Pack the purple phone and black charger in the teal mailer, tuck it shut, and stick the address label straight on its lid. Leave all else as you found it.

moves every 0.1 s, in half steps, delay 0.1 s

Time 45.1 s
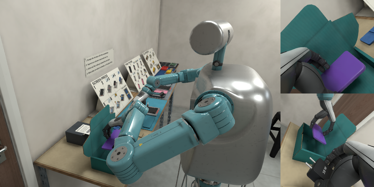C523 R498637499484598486426479436037t516521624i521573625m505573625e582596561 L473641447493600503594507467063t515492625i521414626m504412626e492605365

L495556503
L500556500501500502500e512516496
L502552499
L502552499
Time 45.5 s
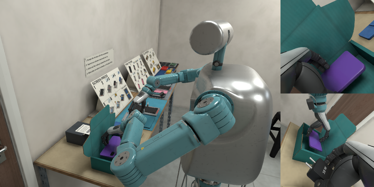C523 R498637499484598486426479436037t516521624i521573625m505573625e582595561 L470654448489599504594511468063t515492625i521414626m504412626e494609365

L500550500
L500540500
L500528500
Rt501525493 L500520500
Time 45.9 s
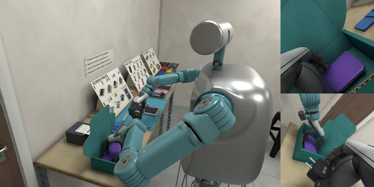C523 R498637499484598486426479436037t516521624i521573625m505573625e582595561 L470665448489599504594511468063t515492625i521414626m504412626e497613365

L500516500
hold
hold
hold
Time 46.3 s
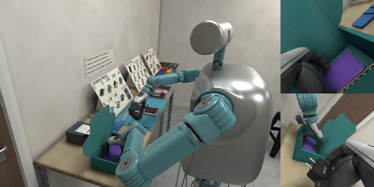C523 R498637499484598486426479436037t516521624i521573625m505573625e582595561 L470668448489599504594512468063t515492625i521414626m504412625e498614365

L499500498t500491500i500505500m500506499
L499496498t501500500i500500499m500501500
L500494500t500501500i500499500m500499500
L500494500t500501500i500498500m500498500
L502486499t499503500i500497501m500497500
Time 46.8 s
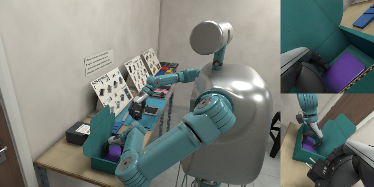C523 R498637499484598486426479436037t516521624i521573625m505573625e582595561 L470667448489599504594511468065t516493625i521413625m504411625e498614365

L502474499t500507500i500494500m500494500
L502454499t500506500m500496500e483478498
L502436499
L508420498m501500500
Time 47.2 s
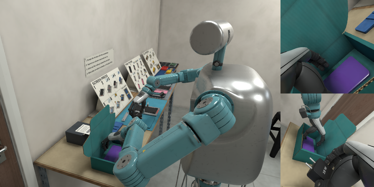C523 R498637499484598486426479436037t516521624i521573625m505573625e582596561 L471660448489599504594512468076t515499625i521408626m503406626e496612364

L511412494499504498500
L509422484497516499500
L504440473497528499500
L499462464496536497500
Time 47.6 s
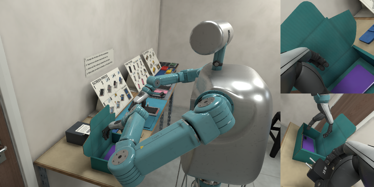C523 R498637499484598486426479436037t516521624i521573625m505573625e582596561 L473643446490599504591511461077t515500625i521407626m504406626e493606362

R498500496 L494476460496542497500e503452426
R489502479 L491484455495550496500
R478502455 L490486448495558496500
R466504429 L491486446495562496500
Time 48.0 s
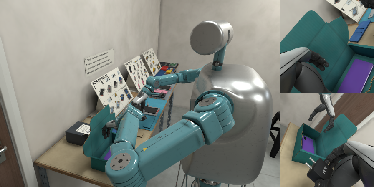C523 R496638496484598486426479436037t516521624i521573625m505573625e581597560 L472638437493600503573507433077t515500625i521407626m504406626e493596347

R455504413 L490484444495562496500
R451506406 L487484446495562496500
R452506403 L486482449495562496500
R453506405 L483482457496560497500
